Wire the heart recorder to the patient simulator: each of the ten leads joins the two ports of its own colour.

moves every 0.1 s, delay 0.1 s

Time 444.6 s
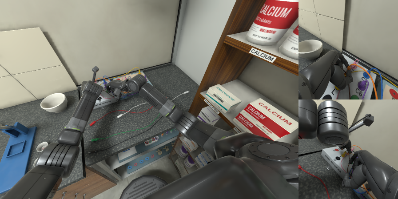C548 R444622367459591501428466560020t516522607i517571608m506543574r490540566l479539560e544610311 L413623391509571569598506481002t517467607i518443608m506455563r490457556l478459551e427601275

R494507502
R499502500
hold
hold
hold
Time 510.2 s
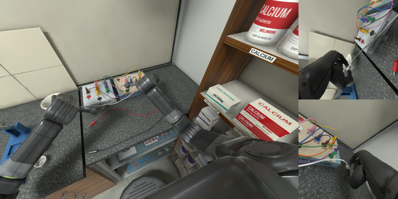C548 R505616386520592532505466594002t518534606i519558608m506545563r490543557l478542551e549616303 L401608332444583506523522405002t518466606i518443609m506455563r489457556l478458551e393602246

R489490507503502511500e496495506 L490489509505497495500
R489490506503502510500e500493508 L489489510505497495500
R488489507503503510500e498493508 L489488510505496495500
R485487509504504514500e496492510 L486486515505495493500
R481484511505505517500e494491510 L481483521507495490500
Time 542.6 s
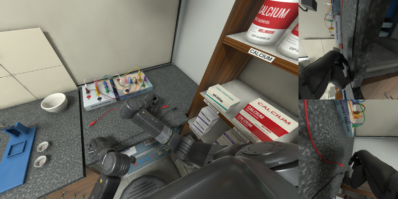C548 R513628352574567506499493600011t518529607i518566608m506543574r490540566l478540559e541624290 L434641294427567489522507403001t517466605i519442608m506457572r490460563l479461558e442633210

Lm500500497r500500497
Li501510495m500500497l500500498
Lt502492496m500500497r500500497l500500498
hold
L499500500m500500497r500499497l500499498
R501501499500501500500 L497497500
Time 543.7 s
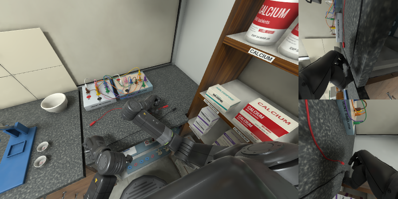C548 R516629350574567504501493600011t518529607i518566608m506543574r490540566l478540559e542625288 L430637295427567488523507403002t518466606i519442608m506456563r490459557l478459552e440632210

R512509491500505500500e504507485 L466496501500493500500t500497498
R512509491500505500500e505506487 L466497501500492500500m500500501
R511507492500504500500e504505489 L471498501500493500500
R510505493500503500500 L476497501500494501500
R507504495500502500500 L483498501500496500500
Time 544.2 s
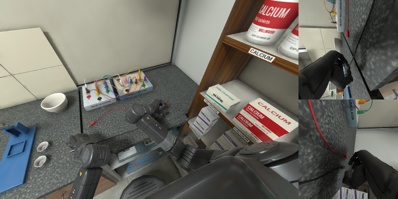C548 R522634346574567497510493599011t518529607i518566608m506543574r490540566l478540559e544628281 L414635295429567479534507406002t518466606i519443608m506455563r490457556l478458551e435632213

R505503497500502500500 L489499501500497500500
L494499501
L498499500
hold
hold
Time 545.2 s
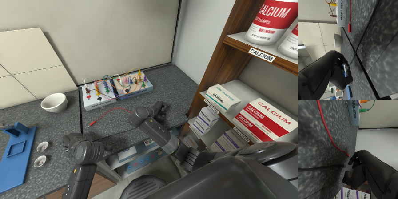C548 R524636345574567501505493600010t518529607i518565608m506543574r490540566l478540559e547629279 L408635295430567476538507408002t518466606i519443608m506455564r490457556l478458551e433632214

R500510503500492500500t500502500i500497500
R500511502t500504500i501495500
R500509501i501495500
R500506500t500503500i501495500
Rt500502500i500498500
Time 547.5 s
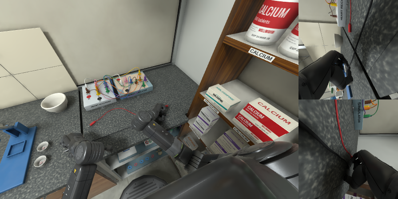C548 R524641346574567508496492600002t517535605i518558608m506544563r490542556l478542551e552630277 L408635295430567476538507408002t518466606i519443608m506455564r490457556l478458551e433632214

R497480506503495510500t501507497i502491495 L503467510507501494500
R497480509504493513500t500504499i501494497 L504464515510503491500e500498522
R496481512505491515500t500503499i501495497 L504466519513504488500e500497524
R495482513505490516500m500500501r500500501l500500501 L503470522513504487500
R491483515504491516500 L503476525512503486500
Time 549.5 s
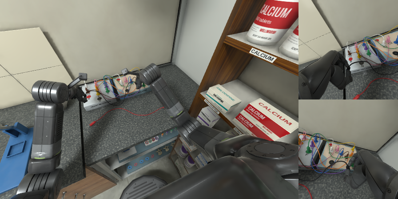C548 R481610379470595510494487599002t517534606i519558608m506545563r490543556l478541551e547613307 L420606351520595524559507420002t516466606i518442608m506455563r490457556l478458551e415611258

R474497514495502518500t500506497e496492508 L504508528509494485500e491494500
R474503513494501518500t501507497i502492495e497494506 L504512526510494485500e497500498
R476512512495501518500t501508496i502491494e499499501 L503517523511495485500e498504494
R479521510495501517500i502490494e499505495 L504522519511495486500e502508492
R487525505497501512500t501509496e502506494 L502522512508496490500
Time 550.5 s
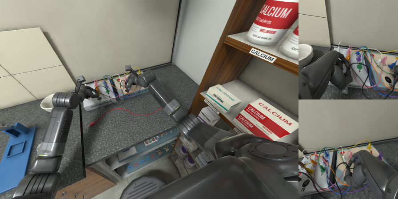C548 R463619389432573500500500600002t517534606i519557608m506545562r490543556l478542551e546611309 L423619370549573548570500429002t516466606i519443608m506455563r490457556l478458551e414612255

Rr500500501 Ll500500501
R500499499 Lm500500501
hold
R500498498 L501498498
hold
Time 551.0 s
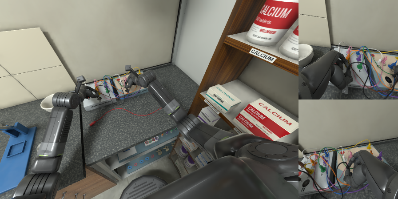C548 R463619389432573501500500600002t518534606i518558608m506545563r490543557l478542551e546611309 L423619370548573548570500429002t517466606i519443608m506455564r490457556l478458551e414613255

hold
hold
R501505499501500500500 L500504500500500501500
R501510499503500500500 L500510500499500503500
R501512499 L500512500
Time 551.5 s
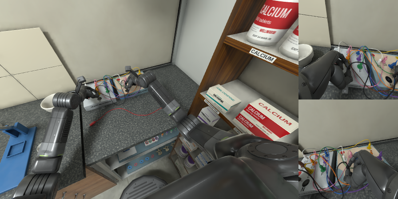C548 R463620388432573501500499600002t518534606i518558608m506545563r490543557l478542552e546612309 L423620370548574548570501429002t517466606i519442608m506455564r490457556l478458552e414613255

R501508500 L500509499
R501506500 L500506499
R500505499 L501505499
R500504499 L501503499
R500503499 L501503499
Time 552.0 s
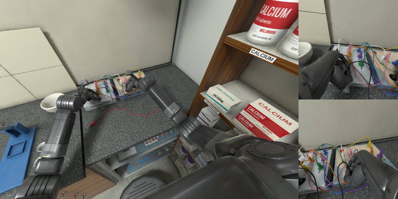C548 R463624389432573502500497600002t518534606i518558608m506545563r490543557l478542552e547613307 L423625371547575547570501429002t517466606i519443608m506455564r490457556l478458552e415614254

hold
hold
Rt500505498i501494498 Lt500496498
Rt500506497i501493497r500500499 Lt500495498i501507496m500500499
Rt500509496i501491495 Lt500493497i501509495
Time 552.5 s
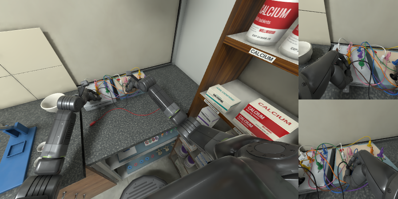C548 R463625389432573502500497600002t518534606i519557608m506545563r490543557l478542552e547614307 L423625371547575547570501429002t517466606i519442608m506455564r490457556l478458552e415614255

Rt501514493i503486492 L500499500t501488494i502513492
Rt502517490i504483489 Lt501484491i503516489
R500500499
R500501499t502518490 L500501499t501485492i503515491l500500499
R500503499t501514493i503487492m500500499l500500499 L500502499t502483491i503517489
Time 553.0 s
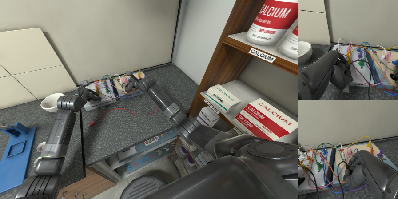C548 R463625389432573503500497600002t519534606i518557608m506545563r490543556l478542551e547614307 L423625371547575547570501429002t517466606i519443608m506455563r490457556l478458552e415614255

R500504499t500515492i503486491 L500503499t502485492i503516491
Rt500516491i503484490 Lt502483490i504517489
Rt501518490i504483489
hold
hold
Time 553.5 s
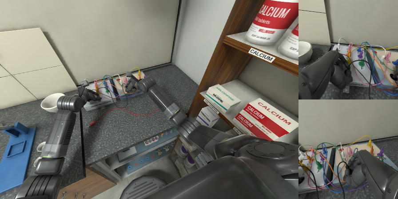C548 R463626389432573503500497600002t519534606i519557608m506545562r490543556l478542551e546614307 L423625371547575548570502429002t517466606i518443608m506455563r490457556l478458551e415614255

hold
hold
R501501499t501520488i504481487 L500503499t502481488i504519487
Rt502522487i505480486 L501504499t503479487i505520486
R501502499t502522486
R500502498 L501504499
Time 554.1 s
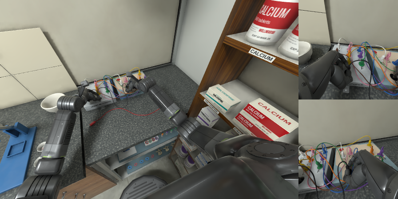C548 R463626389432573503500497600002t519534607i519557608m506545562r490543556l478542551e547614307 L423625371547574548570502429002t517466606i519443608m506455563r490457556l478458551e415614255

Ri505479485
R500502499 L501505499
hold
hold
R500503499t502525483i506477483 Lt503476484i505522483e497499499
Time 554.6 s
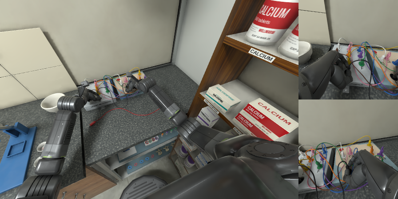C548 R463626389432573503500497600002t519534607i518557608m506545562r490543556l478542551e547614307 L423625371546574548570502429002t517466606i518443608m506455563r490457556l478458551e415614255

L500505499i505523483
R500504499i506477482 L500506499
R500504498 L501506499
hold
R500504499
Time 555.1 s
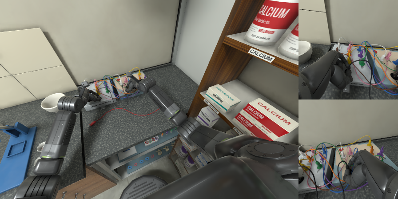C548 R463626389432573503500496600002t519534607i518557608m506545562r490543556l478542551e547614307 L423626371546575548570502429001t517466606i519443608m506455563r490457556l478458551e414614255

hold
hold
R500503499 L500502499
R500502499 L500501499
R500504499 L500503499
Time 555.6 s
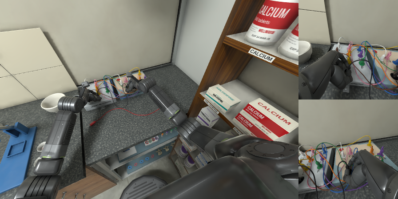C548 R463626389432573503500496600002t519534607i518557608m506545562r490543556l478542551e547614307 L423626371546575548570502429001t517466607i519443608m506455563r490457556l478458551e414614254

R500506499 L500506499
R500508499 L500508499
R500510499 L500510499
R500511499 L500511499
R501511499 L500511499e498501498
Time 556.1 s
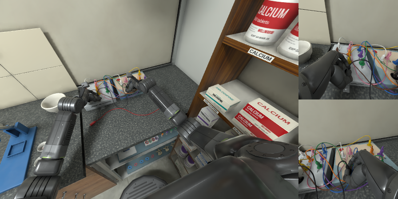C548 R463627390432573503500496600002t520534607i518557608m506545562r490543556l478542551e546614307 L423627371547574548570502429001t517466607i519443608m506455563r490457556l478458551e414614255

R500511499
L501509500
L503507501499500500500
hold
hold
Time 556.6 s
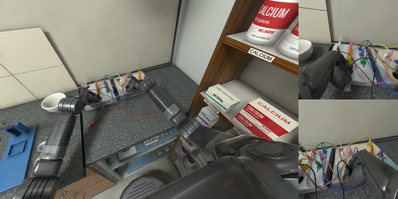C548 R463627390432573504500496600002t521534607i518557608m506545562r490543556l478542551e547614307 L422628371546574548571502429000t515464605i519444608m506455563r490457556l478458551e414614254

R499504499500500500500 L502502500500500500500
R499499499i505477484 L500498499t504483490i504518487
Rt500519488i504483489m500499503r500499502l500499501 L502497499t501500501i500503498m500500501
R500498499t498507495i501496496m500498507r500498507l501498505 Lt501510504i499492502m500502504r500500503l500501501
Rt497497499i499506499m500499507r500498506l501499506 Lt501513504i498488502m500501507r500501504l501502505
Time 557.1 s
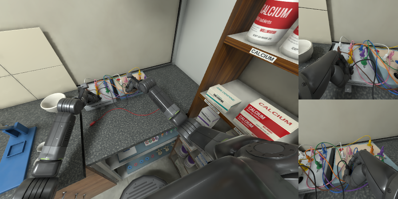C548 R463627389432573503500496600002t521534607i518557608m506545563r490542556l478542551e547614306 L422628370546575548571502429000t516457602i519448605m506455563r490457556l478458551e413614252

Rt497496500i499508500m500500508l501498507 Lt502512505m500500505r500502507l501502504
Rt497494501i499508501r500500502 Lt502510504m500500503l501502506
Rt499497501i500504501m500499503r500500502 Lt501503501m500500505r499500503
Rt500499500i500501500m500500502r500500502 Lm500500505r500500502l500500504
R500498499i500499500r500500502l500500501 L501497499t500499499r500500502l500500502
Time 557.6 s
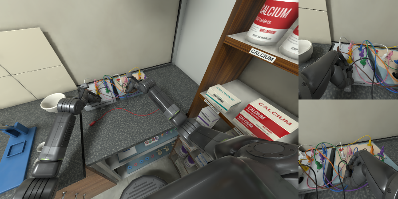C548 R463627389432573503500496600010t517529607i518565608m506543573r490540563l479539559e547614306 L422627370546574548571502429010t518472607i518436608m506457570r490459563l479461557e413614252

R499494499498500500500r500500502 L502492501500500498500
R498489499496500500500 L504487503500500497500t500499500r500501501
R497485499 L506483504r500501501
R497486498 L506483504501500499500
R499491498 L504489502
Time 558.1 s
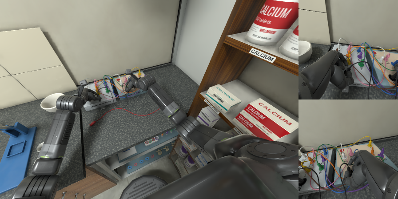C548 R462623389432573501501499600010t517529607i518565608m506543574r490540566l479539560e546613307 L424623371548573548571500429009t518470606i518436608m506457574r490460565l478461559e414613254

hold
R500498499
hold
R500499499
R501499500 L500499498
R502499500t500503500i500497500 L501498496t500497500i500503500
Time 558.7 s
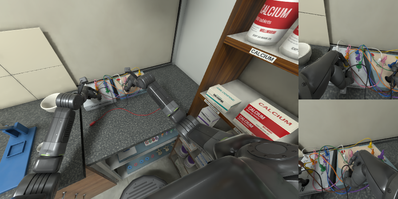C548 R461621389432573501500499600010t517529607i518565608m506544574r490540566l479539560e545612308 L425621372548573549571500429009t518470607i518436608m506457574r490460566l478461559e414612255

Rt500505500i501495500 Lt500495500i501505500
Ri501495500
Ri501495500 Li501505500
Rt500502500i500495500 Li500505500
Ri500495500 Lt500499500i500505500
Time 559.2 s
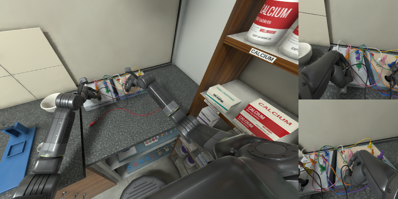C548 R462621389432573501500499600002t518534607i519559608m506544574r490540566l479539560e545612308 L425621371548573549571500429001t518465607i519441608m506456574r490460566l478461559e414613255

Rt500502500i500495500 Lt500498500i500505500
Rt500503499i501495499 Lt500497500i501505500
Rt500503500i501495499 Lt500497500
Rt500503500i501495499 Lt500497500i501505499
Rt500498500i501495499 Lt500496499i501505498
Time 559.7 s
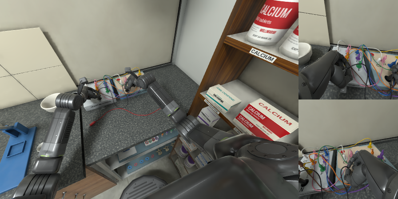C548 R462621389432573501500499600000t518537607i519552608m506544574r490540566l479539560e545612308 L425621371548573549571500429000t518463607i519447608m506456574r490460566l478461559e414613255

Rt500504497i500496497 Lt500495499
Rt501511494i502490493m500500497r500500498l501500498 Lt500495499i500501499
Rt501514493i502489492r500500497l501500497 Lt500495497i500505497
Rm500500497 Lt502486491i503514490m500500497r500500498l501499498
Rm500500497r500500497l501500497 Lt503478483i505521482r500500497
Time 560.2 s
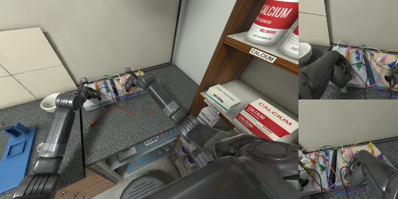C548 R462621389432573501500499600000t518539606i519550607m506544572r490540564l479539558e545612308 L425621371548573549571500429000t518461607i519448609m506456574r490460566l478461559e414613255

Rm500500497r500500497 Lt504476481i506522480m500500497l501499497
Rm500500497l500500497 Lm500500497r500500497
Rt501513493m500500497r500500497 L500499499t504478483i505521482m500500497r500500497l500500498
R501500499i502489492m500500497l500500498 L499500499m500500497l500500498
R501501499i502488492m500500497r500501497l500501498 L498501499m500500497r500500497l500500498
R501502499t502514492m500500497 L498502499m500500497l500499498
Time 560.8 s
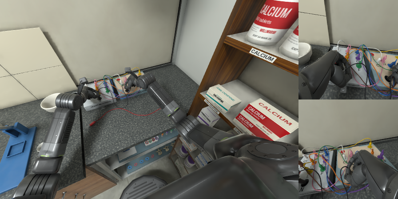C548 R462621389432573501500499600000t518539606i520550607m507544567r490540559l479539554e545612308 L425621371548573549571500429000t518459605i520451607m507456568r490460561l479460555e414613255

R501503499i503487491 L498503500m500500497r500499497l500499498
R501505499t502517490i503485489m500501498r499501499l500501499 L499505500m500500497l500499498
R501508499t502519488i503483487 L499508500m500499498l500499498
R501510500t502520487i504482486r500501499l500501499 L500510500m500499498r499499498
R501512501499500499500t503522485i505481484r500502499l500501499 L500513500i505521483
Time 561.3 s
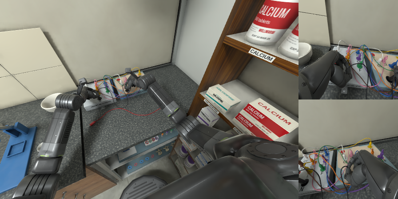C548 R462622389431573501500499600000t519540605i520549606m507545563r490541557l478541552e545613308 L424621372548572549571501429000t518459606i520451606m507456564r490459557l478459552e414613256

R501514500 L501514500r500499499
R501515500 L501515499r500498499
R501515500 L501515500
R501516501t503522485 L500515501
hold
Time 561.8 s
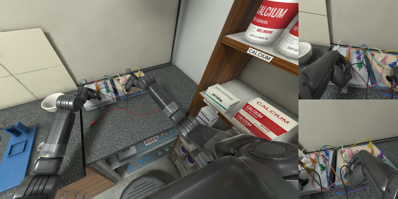C548 R461622390431572502500498600000t519540605i520549606m507545563r490543556l478542551e545613309 L423622372548572550571502429000t518459605i520451606m507455563r490457556l478458551e413613256

hold
hold
hold
L501508502
L502502503
L503504504
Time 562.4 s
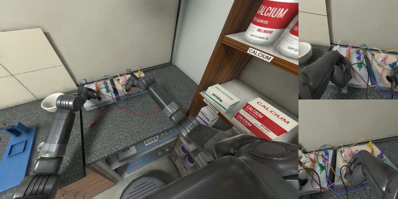C548 R462623390431572502500498600000t519540605i520549606m507545563r490543556l478542551e545613309 L423622372548572550571501429000t518459605i520451606m507455563r490457556l478458551e414613256

L502508503
L500510501
L499511500
L499512500
L499513499
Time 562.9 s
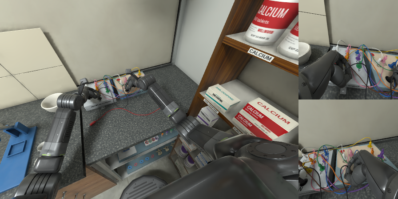C548 R462623390431572501500498600000t519540605i520549606m507545563r490543556l478542551e545613309 L424622373548572550571501429000t518459605i520451606m507455563r490457556l478458551e414613257

L500513499
L501513499
hold
L499513501
hold
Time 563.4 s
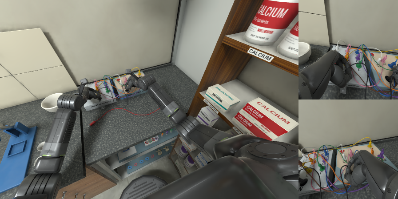C548 R462623390431572501500498600000t519540605i520549606m507545563r490543556l478542551e545613309 L424622373548572550571501429000t518459605i520451606m507455563r490457556l478458551e414613257

hold
hold
L500505499499500500500
L500499499500500500500t503477484i505520484
L500498499t502484489i503513489m500500502r500501502l500501501
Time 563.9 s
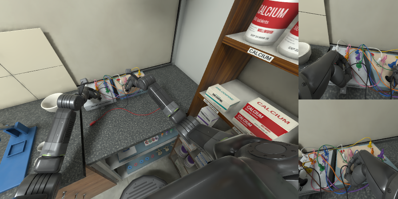C548 R462623390431572501500498600000t519540605i520549606m507545563r490543556l478542551e545613309 L424622372548572550571501429000t518459605i520451606m507455563r490457556l478458551e414613256

Lt500498498i500498498m500501507r500503504l501503503
L500500500t499509501i498487501r500503510l501502507
Lt500512503i498485502m500501509
Lt500514503i498486502l500500504
Lt500507500i499494500l500500502
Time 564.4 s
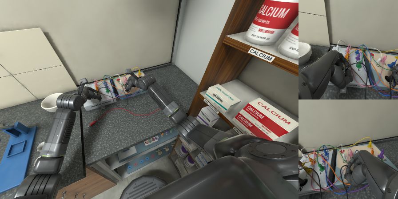C548 R462623390431572501500498600000t519540605i520549606m507545563r490543556l478542551e545613308 L425621372548572550571501429005t518468607i518438608m507457572r490460565l479461558e414613256

Lt500501499i500499500
L500500500i500502500
L499504498499500500500
L497507496498500500500t500499500
hold
hold
